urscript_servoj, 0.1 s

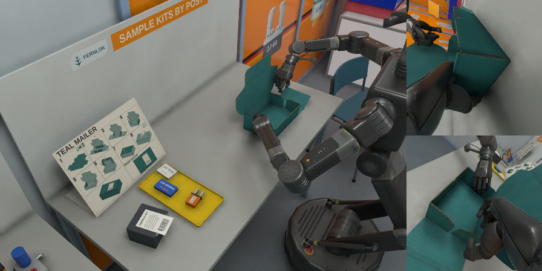R joints 80 43 -85 85 118 -61 -59, 485 -123 107, 0 10 -99, 0 99 10, 29, tips 16 16 107, 16 78 108, 6 44 74, -10 40 66, -21 39 60. L joints 41 48 -54 101 79 -40 -71, 497 134 22, 57 -12 -81, 6 99 -10, 3, tips 13 -35 124, 26 -52 123, 5 -54 124, -13 -55 122, -27 -57 109. Torso joints 325. Base. Camera -64 1311 1125, 45 -60 -66, -81 -58 -2
servoj([1.3970, 0.7587, -1.4805, 1.4913, 2.0595, -1.0577, -1.0291]) # right
rq_move(177) # right
set_thumb([0.016, 0.016, 0.107]) # right
set_index([0.016, 0.078, 0.108]) # right
set_middle([0.006, 0.044, 0.074]) # right
set_ring([-0.010, 0.040, 0.066]) # right
set_little([-0.021, 0.039, 0.060]) # right
servoj([0.7110, 0.8340, -0.9461, 1.7694, 1.3773, -0.6941, -1.2341]) # left
rq_move(247) # left
set_thumb([0.013, -0.035, 0.124]) # left
set_index([0.026, -0.052, 0.123]) # left
set_middle([0.005, -0.054, 0.124]) # left
set_ring([-0.013, -0.055, 0.122]) # left
set_little([-0.027, -0.057, 0.109]) # left
set_torso([0.325])
set_base([0.000, 0.000, 0.0000])

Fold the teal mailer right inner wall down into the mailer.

servoj([1.4036, 0.7175, -1.4792, 1.4970, 2.0354, -1.0400, -0.9786]) # right
servoj([0.6914, 0.8288, -0.9534, 1.7622, 1.3633, -0.6678, -1.2520]) # left
rq_move(255) # left
set_thumb([0.020, -0.077, 0.101]) # left
set_index([0.020, -0.039, 0.116]) # left
set_middle([0.005, -0.046, 0.119]) # left
set_ring([-0.012, -0.050, 0.119]) # left
set_little([-0.027, -0.053, 0.108]) # left
set_base([0.000, 0.000, 0.0004])
